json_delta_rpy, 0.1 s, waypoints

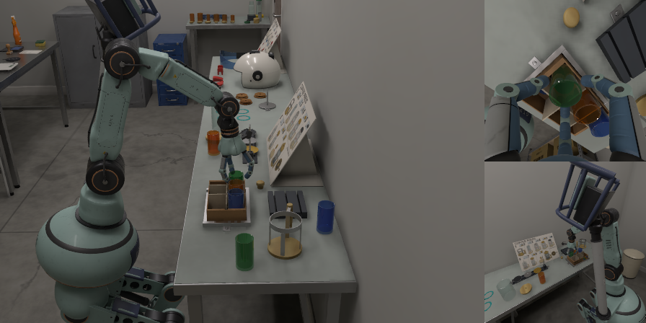R 393 35 94, 10 -3 -99, 26 -96 5, 57, tips 0 -37 146, 32 18 146, -31 18 146. Base. Camera 291 -1430 878, 8 89 -45, 100 -9 -1

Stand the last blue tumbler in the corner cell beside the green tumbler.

{"arm": {"position": {"x": 0.0, "y": 0.0, "z": -0.3}, "grip": 0.43, "thumb": {"thumb_x": 0.0, "thumb_y": -2.3, "thumb_z": -0.1}, "index": {"index_x": 1.8, "index_y": 1.7, "index_z": -0.1}, "middle": {"middle_x": -2.2, "middle_y": 1.2, "middle_z": -0.1}}, "base": {"forward": 0.1, "left": -0.4, "turn_left": 0.0}}
